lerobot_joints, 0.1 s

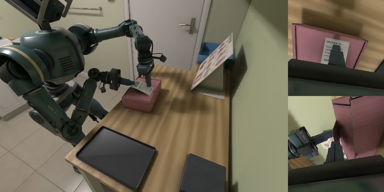R joints 27 9 -69 126 -42 -89 148, 426 18 105, 98 8 -18, -18 3 -98, 0. L joints 101 15 -96 82 94 -85 61, 518 19 111, 14 -1 -99, -10 -99 -1, 0. Torso joints 287. Base. Camera 643 -589 509, -20 77 -61, 97 23 -2
{"right_j1.pos": 27.2, "right_j2.pos": 8.6, "right_j3.pos": -68.8, "right_j4.pos": 126.3, "right_j5.pos": -42.5, "right_j6.pos": -89.4, "right_j7.pos": 148.0, "right_grip.pos": 0, "left_j1.pos": 101.4, "left_j2.pos": 14.6, "left_j3.pos": -95.9, "left_j4.pos": 81.5, "left_j5.pos": 94.0, "left_j6.pos": -84.9, "left_j7.pos": 60.7, "left_grip.pos": 0, "t1.pos": 286.8, "forward.pos": 0.0, "left.pos": 0.0, "turn_left.pos": 0.0}

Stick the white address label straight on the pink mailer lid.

{"right_j1.pos": 26.2, "right_j2.pos": 9.4, "right_j3.pos": -69.3, "right_j4.pos": 125.5, "right_j5.pos": -43.4, "right_j6.pos": -88.1, "right_j7.pos": 149.4, "right_grip.pos": 0, "left_j1.pos": 99.4, "left_j2.pos": 14.1, "left_j3.pos": -96.7, "left_j4.pos": 81.6, "left_j5.pos": 92.1, "left_j6.pos": -83.0, "left_j7.pos": 61.4, "left_grip.pos": 0, "t1.pos": 286.8, "forward.pos": 0.0, "left.pos": 0.0, "turn_left.pos": 0.0}
